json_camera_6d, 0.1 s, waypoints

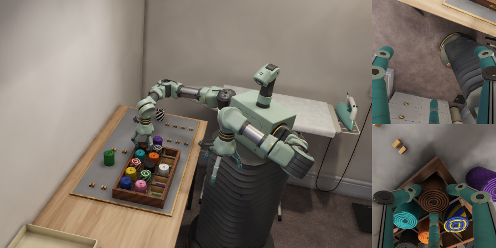R -224 115 1862, -10 84 54, 98 -1 21, 50, tips 0 -33 146, 28 17 147, -29 17 146. L 136 175 1393, -10 84 54, -59 -48 64, 142, tips 0 82 147, 71 -41 147, -71 -41 147. Base. Camera 2014, 10 -83 -54
{"right": {"position": [-0.224, 0.115, 1.862], "rotation": [-0.183, -0.545, 0.818, 0.978, -0.014, 0.209], "gripper": 0.050, "thumb": [0.000, -0.033, 0.146], "index": [0.028, 0.017, 0.147], "middle": [-0.029, 0.017, 0.146]}, "left": {"position": [0.136, 0.175, 1.393], "rotation": [-0.799, 0.256, -0.545, -0.594, -0.484, 0.643], "gripper": 0.142, "thumb": [0.000, 0.082, 0.147], "index": [0.071, -0.041, 0.147], "middle": [-0.071, -0.041, 0.147]}, "base": [0.000, 0.000, 0.000]}

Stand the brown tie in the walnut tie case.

{"right": {"position": [-0.224, 0.109, 1.858], "rotation": [-0.179, -0.545, 0.819, 0.979, -0.012, 0.205], "gripper": 0.059, "thumb": [0.000, -0.038, 0.146], "index": [0.033, 0.019, 0.147], "middle": [-0.034, 0.020, 0.147]}, "left": {"position": [0.135, 0.175, 1.393], "rotation": [-0.799, 0.255, -0.545, -0.593, -0.485, 0.642], "gripper": 0.142, "thumb": [0.000, 0.082, 0.147], "index": [0.071, -0.041, 0.147], "middle": [-0.071, -0.041, 0.147]}, "base": [0.000, 0.000, 0.000]}
